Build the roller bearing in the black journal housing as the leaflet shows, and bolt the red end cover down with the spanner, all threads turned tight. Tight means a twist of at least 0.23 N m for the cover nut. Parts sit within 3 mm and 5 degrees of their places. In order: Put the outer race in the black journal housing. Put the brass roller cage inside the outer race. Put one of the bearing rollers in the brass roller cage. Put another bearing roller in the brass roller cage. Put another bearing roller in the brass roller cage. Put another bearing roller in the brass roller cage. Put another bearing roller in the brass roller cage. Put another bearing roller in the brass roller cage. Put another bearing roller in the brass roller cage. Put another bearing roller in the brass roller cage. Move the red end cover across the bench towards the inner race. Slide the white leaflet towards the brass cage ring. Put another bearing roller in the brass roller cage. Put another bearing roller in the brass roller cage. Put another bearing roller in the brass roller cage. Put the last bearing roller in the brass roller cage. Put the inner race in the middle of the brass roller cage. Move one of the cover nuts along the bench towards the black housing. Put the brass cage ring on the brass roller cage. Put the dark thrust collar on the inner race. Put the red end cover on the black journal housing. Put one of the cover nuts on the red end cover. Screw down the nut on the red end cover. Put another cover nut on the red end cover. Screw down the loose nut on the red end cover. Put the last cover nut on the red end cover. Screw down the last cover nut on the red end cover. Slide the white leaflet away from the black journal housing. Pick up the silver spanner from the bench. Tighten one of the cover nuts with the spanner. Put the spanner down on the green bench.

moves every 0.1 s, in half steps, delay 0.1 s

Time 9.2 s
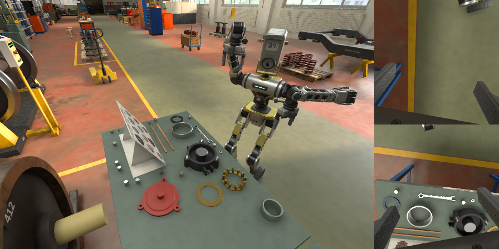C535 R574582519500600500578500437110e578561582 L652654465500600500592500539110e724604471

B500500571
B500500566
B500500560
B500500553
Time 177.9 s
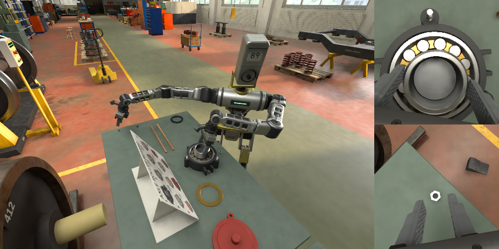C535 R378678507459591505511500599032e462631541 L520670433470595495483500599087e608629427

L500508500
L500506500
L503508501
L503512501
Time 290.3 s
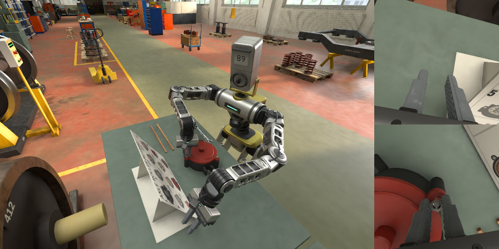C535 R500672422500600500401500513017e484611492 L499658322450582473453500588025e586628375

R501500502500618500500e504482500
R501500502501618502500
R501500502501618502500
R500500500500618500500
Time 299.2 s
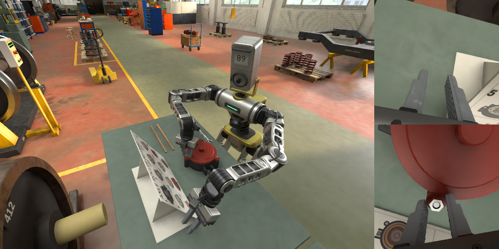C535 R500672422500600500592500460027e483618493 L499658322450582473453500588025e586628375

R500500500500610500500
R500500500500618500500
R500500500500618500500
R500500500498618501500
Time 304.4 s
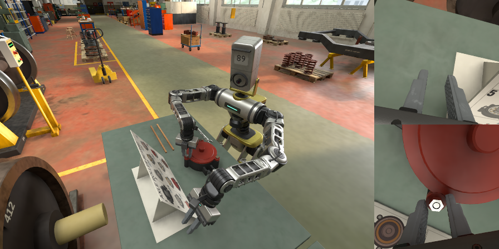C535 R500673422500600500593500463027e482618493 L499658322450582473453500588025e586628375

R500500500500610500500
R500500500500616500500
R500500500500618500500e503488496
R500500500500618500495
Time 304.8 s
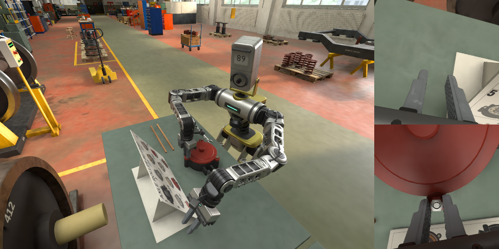C535 R500673422500600500534500406018e483617493 L499658322450582473453500588025e586628375

R500500500500618500500
R500500500500618500500
R500500500501618502500
R500500500501618502500e505484497
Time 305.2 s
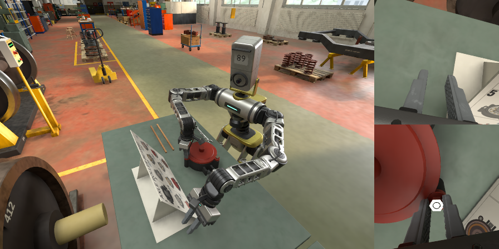C535 R500673422500600500447500415018e483615492 L499658322450582473453500588025e586628375

R500500500500618500500
R500500500500618500500
R500500500500618500500
R500500500500618500500
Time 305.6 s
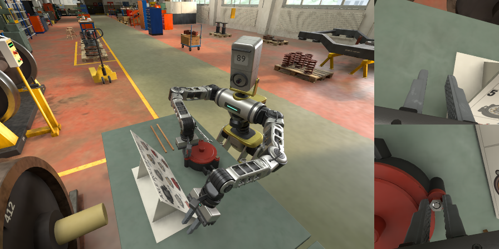C535 R500673422500600501401500488018e484613492 L499658322450582473453500588025e586628375

R500500500501618502500
R500500500501618502500
R500500500500618500500e504482500
R500500500501618502500
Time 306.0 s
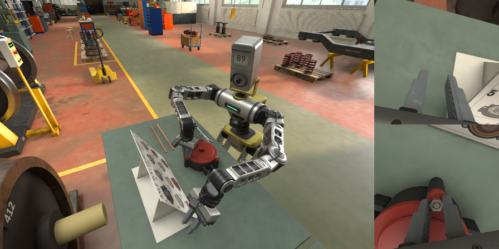C535 R500673422500600501429500571018e485610492 L499658322450582473453500588025e586628375

R500500500501618502500
R500500500500618500500
R500500500500618500500
R500500500501616502500
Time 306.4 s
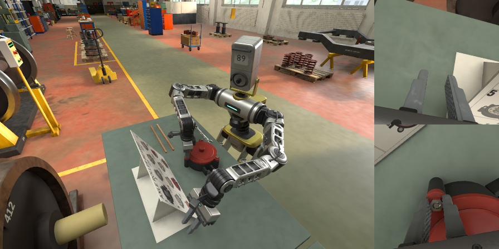C535 R500673422501600500511500599018e486607492 L499658322450582473453500588025e586628375

R500500500501612502500
R500500500500596500500
R500500500500532500500
R500500500500460500510
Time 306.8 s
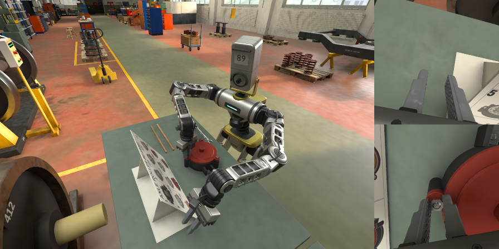C535 R500673422501600500575499566018e487604492 L499658322450582473453500588025e586628375

R500500500500414500508
R500500500500392500500
R500502500500384500500
R500500500500382500500e496510502
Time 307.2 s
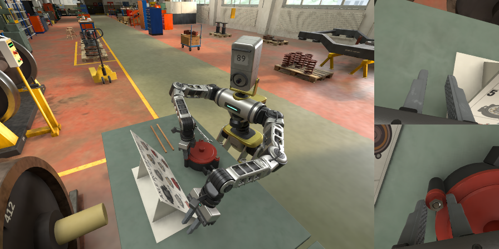C535 R500673422500600501517499598028e485608492 L499658322450582473453500588025e586628375

R500500500500382500500
R500500500500382500500
R500500500500382500500
R500500500500382500500
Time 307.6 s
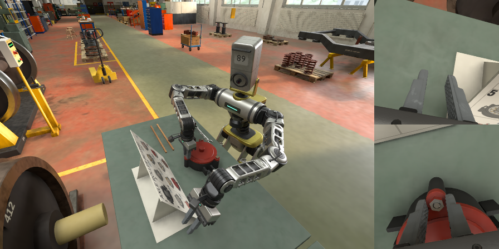C535 R500673422500600500434499575026e484610492 L499658322450582473453500588025e586628375

R500500500500382500500
R500500500502382499500
R500500500502382499500
R500500500499382498500
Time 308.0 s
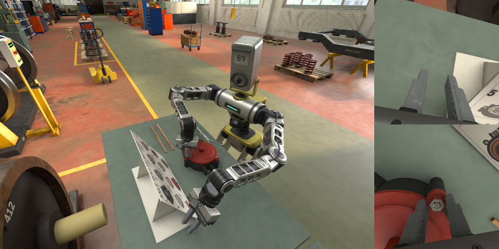C535 R500673422499600501400499495026e484613492 L499658322450582473453500588025e586628375

R498500501499382498500
R500502500500382500500e498506501
R502500499500382500500
R500500500500382500500
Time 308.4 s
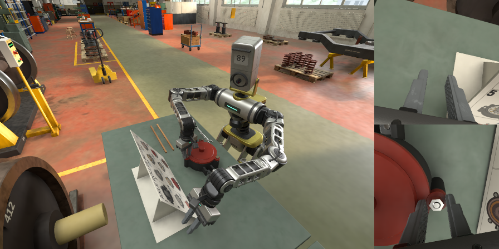C535 R500673422500600500442500418026e483615492 L499657322450582473453500588025e586628375

R500500500500382500500
R500500500500386500500
R500500500500402500500
R500500500500428500500
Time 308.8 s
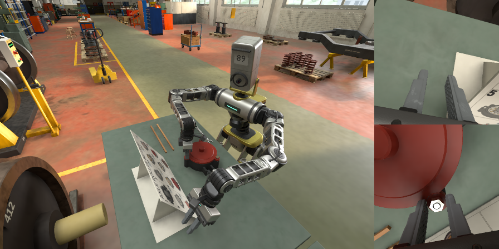C535 R500673422500600499525500403026e482617493 L499658322450582473453500588025e586628375

R500500500500486500500
R500500500500546500487
R500500500500588500500e503490496
R500500500500610500500
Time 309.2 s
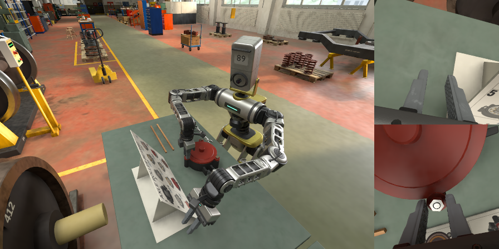C535 R500673422500600500520500402018e483617493 L499658322450582473453500588025e586628375

R500500500500616500500
R500500500500618500500
R500500500500618500500e504486498
R500500500500618500500
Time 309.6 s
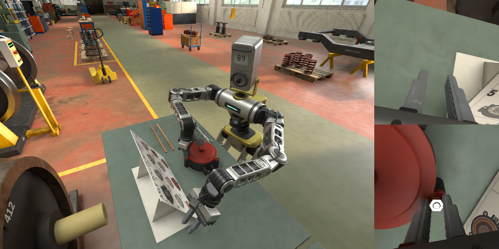C535 R500673422500600500437500422018e483615492 L499658322450582473453500588025e586628375

R500500500500618500500
R500500500500618500500
R500500500500618500500
R500500500500618500500
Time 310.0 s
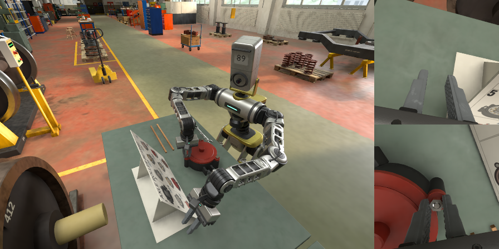C535 R500673422500600500400500501018e484613492 L499658322450582473453500588025e586628375

R500500500500618500500
R500500500500618500500e506480499
R500500500500618500500
R500500500501618502500
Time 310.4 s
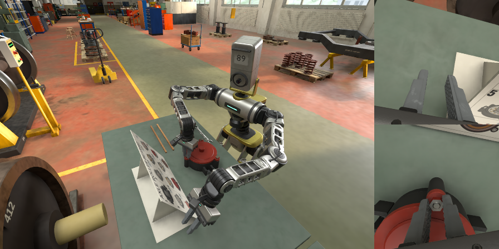C535 R500673422500600500438500579018e485609492 L499658322450582473453500588025e586628375

R500500500501618502500
R500500500500618500500
R500500500500618500500
R500500500500616500500
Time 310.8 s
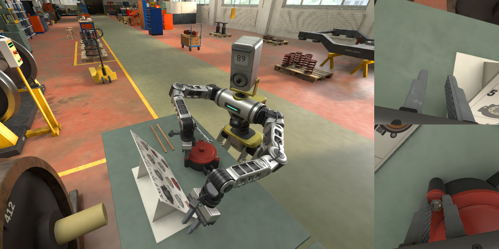C535 R500673422500600500523500597018e486606492 L499658322450582473453500588025e586628375

R500500500500600500500
R500500500500576500500
R500500500500542500500
hold
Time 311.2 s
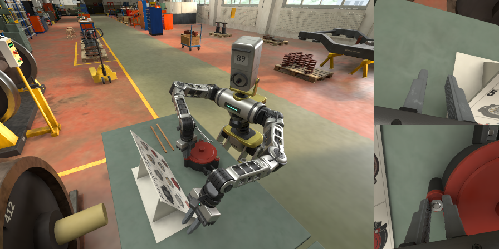C535 R500673422500600500579500562018e487604492 L499658322450582473453500588025e586628375

R500500500500502500500
hold
R500500500500492500510
R500500500500456500508
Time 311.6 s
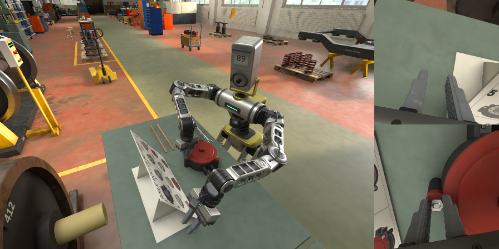C535 R500673422500600500580500560018e487604492 L499658322450582473453500588025e586628375

R500500500500418500500
R500500500500394500500
R500500500500386500500
R500500500500382500500
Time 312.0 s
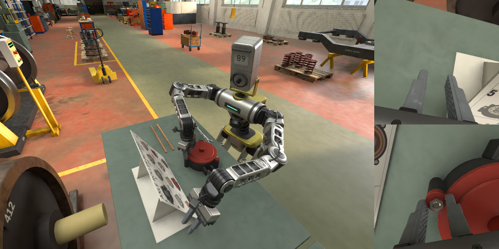C535 R500673422500600500528500596026e485607492 L499658322450582473453500588025e586628375

R500500500500382500500
R500500500500382500500
R500500500500382500500e497508499
R500502500502382499500
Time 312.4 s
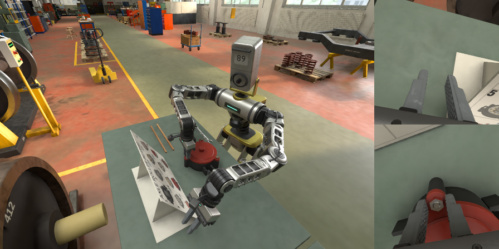C535 R500673422500600500442500581026e484610492 L499658322450582473453500588025e586628375

R500500500500382500500
R500500500500382500500
R500500500500382500500
R500500500499382498500
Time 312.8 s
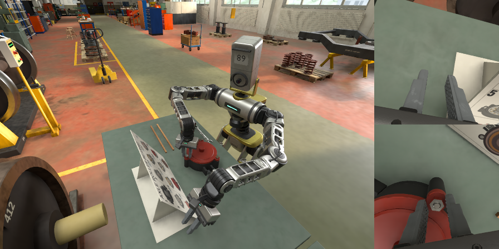C535 R500673422499600501400499505026e484613492 L499658322450582473453500588025e586628375

R500500500500384500500
R500500500500388500500
R500500500502408499500
R500500500500480500500
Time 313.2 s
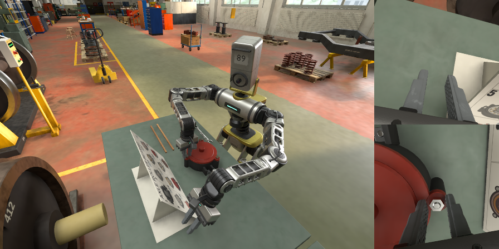C535 R500673422500600500430500428026e483616492 L499658322450582473453500588025e586628375

R500502500500554500487
R500500500500596500500e503486501
R500500500500612500500
R500500500500616500500
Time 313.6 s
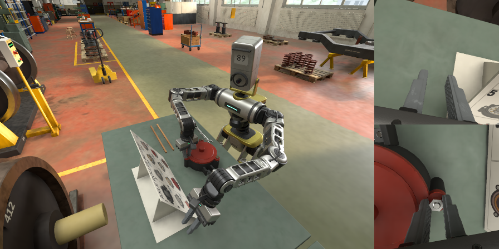C535 R500673422500600501407500463017e483614492 L499658322450582473453500588025e586628375

R500500500500616500500
R500500500501606502500
R500500500501590502500
R500498500500554500500
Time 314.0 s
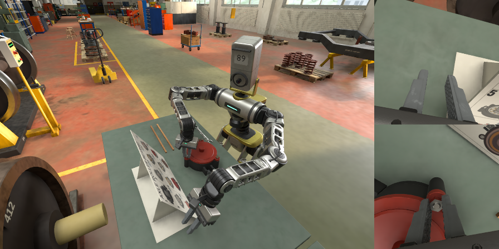C535 R500673422500600501410500544017e484612492 L499658322450582473453500588025e586628375

hold
hold
hold
hold
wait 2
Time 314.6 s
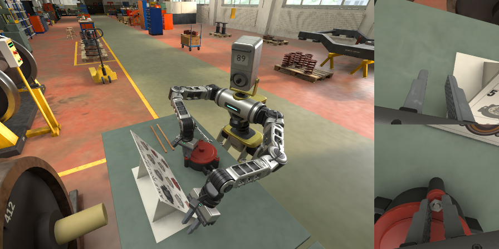C535 R500673422500600501418500557017e484612492 L499658322450582473453500588025e586628375

hold
R500496500500522500500
R500496500500548500500
R500496500500574500500e504484500
R500496500500590500500
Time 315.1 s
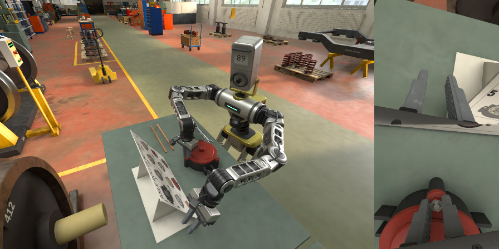C535 R500673422501600501441500581017e484610492 L499658322450582473453500588025e586628375

R500496500498580501500
R500496500500560500507
R500498500500534500507
R500498500
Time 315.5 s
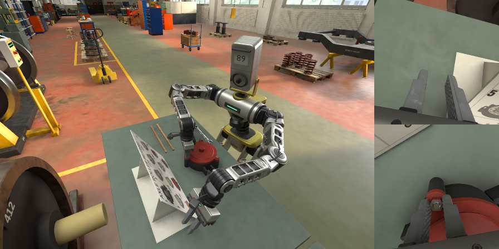C535 R500673422501600500481500598019e485609492 L499658322450582473453500588025e586628375

hold
hold
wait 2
R500498500500502500510 L498500505
R500498500500502500508 L495500512
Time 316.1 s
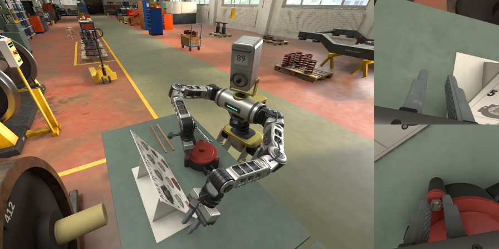C535 R500673422501600500482500598028e485608492 L499658323450582473453500588025e586628375

L490500521
R500498500 L486500530
R501488502 L482500534
R501476502 L482500536
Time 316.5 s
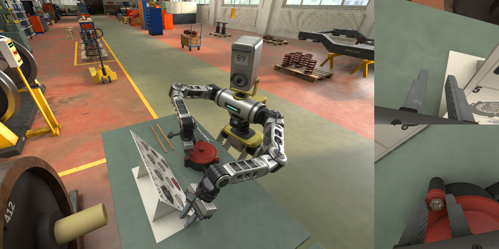C535 R500672422501600500483500599027e485608493 L496657329450582473453500588025e587629375

R501464502 L481500537
R498458505 L481502537
R490470525500498500500 L481502537
R483488551 L481500537
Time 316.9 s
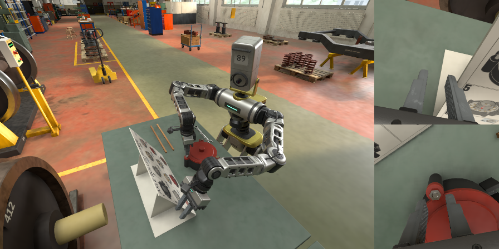C535 R499664425501600500482501598027e484604496 L492658336450582473453500588025e586629375

R474498581500496500500 L479500538
R468498604501494502500 L479500538
R464498618502494499500 L482500536
R463500620502494499500 L482500536
